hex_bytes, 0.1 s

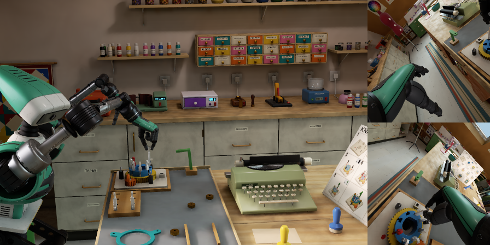R -151 540 1847, 0 100 0, 100 0 7, 0, tips 15 36 124, 16 56 125, 7 45 63, -10 43 56, -22 41 51. L -273 501 2129, 0 100 -1, -100 0 -8, 96, tips 15 12 123, 21 -106 124, 4 -106 125, -13 -107 122, -28 -104 102. Base. Camera 701, 0 23 97, 100 2 0

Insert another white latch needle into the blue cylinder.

80C80B8177E47FF82DFFF800800800800800800800800800800800800800800800800800800800800800000800800800800800800800800800800800800800800800800800800
